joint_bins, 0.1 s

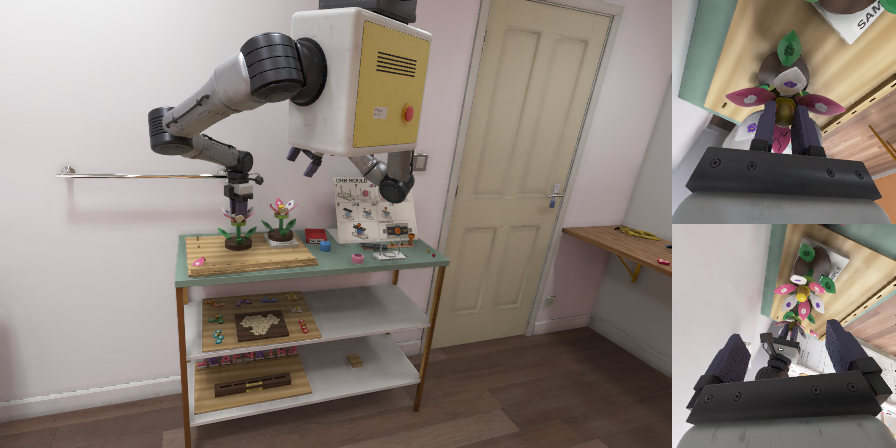R joints 7 29 -11 134 39 -101 -53, 408 -225 1024, 39 26 -88, -92 7 -38, 94. L joints 66 9 -101 77 69 -71 -19, 492 -21 868, 0 0 -100, -100 5 0, 22. Torso joints 776. Base. Camera -567 759 1280, 59 -74 -32, -76 -64 8

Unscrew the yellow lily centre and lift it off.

128 128 128 128 128 128 128 255 125 128 133 128 124 125 168 1 128 128 128 128
